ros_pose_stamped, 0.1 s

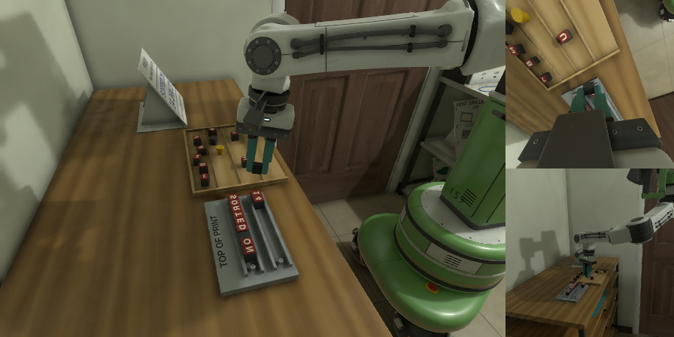R 768 179 84, 12 1 -99, -95 28 -11, 19. Base. Camera 863 634 412, -15 -79 -59, -98 18 0
pose: {position: {x: 0.7681, y: 0.1792, z: 0.0836}, orientation: {x: -0.601, y: 0.797, z: -0.033, w: 0.050}}
gripper: {position: 0.0188}
base: {forward: 0.0000, left: 0.0000, turn_left: 0.000}

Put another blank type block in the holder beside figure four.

pose: {position: {x: 0.7707, y: 0.2257, z: 0.0776}, orientation: {x: -0.685, y: 0.725, z: -0.045, w: 0.055}}
gripper: {position: 0.0004}
